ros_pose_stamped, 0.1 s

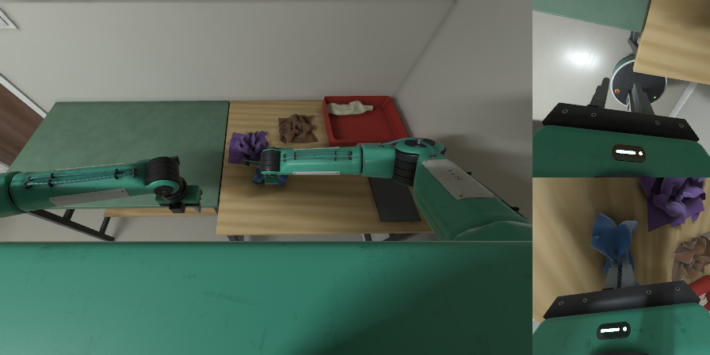R 564 -18 85, 38 0 -92, 92 0 38, 4. L 371 245 181, 0 1 -100, 1 -100 -1, 41. Base. Head 0 60. Camera 122 1 815, 50 0 -87, 0 -100 0
right_pose: {position: {x: 0.5638, y: -0.0179, z: 0.0852}, orientation: {x: 0.694, y: 0.693, z: 0.138, w: 0.139}}
right_gripper: {position: 0.0043}
left_pose: {position: {x: 0.3705, y: 0.2447, z: 0.1813}, orientation: {x: -1.000, y: -0.003, z: 0.000, w: 0.004}}
left_gripper: {position: 0.0413}
base: {forward: 0.0000, left: 0.0000, turn_left: 0.000}
head: {pan: -0.001, tilt: 1.046}

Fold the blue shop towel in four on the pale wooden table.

right_pose: {position: {x: 0.5500, y: -0.0180, z: 0.0680}, orientation: {x: 0.689, y: 0.688, z: 0.161, w: 0.164}}
right_gripper: {position: 0.0000}
left_pose: {position: {x: 0.3707, y: 0.2446, z: 0.1812}, orientation: {x: -1.000, y: -0.003, z: 0.000, w: 0.004}}
base: {forward: -0.0001, left: 0.0000, turn_left: 0.000}
head: {pan: 0.001, tilt: 1.046}
